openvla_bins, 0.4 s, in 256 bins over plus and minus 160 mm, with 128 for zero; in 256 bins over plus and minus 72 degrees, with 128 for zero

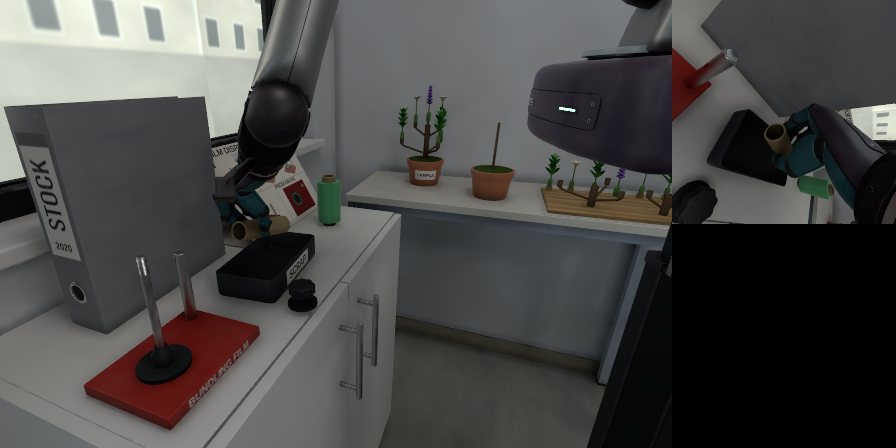R -138 7 628, 20 70 69, -90 -14 41, 26, tips 16 27 124, 21 67 125, 4 68 125, -12 61 121, -27 64 109. Base. Camera 344, -1 -93 -36

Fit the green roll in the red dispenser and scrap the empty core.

131 133 139 134 122 123 30 128 128 128 128 128 128 128 128 128 128 128 128 128 128 128 128 128 128
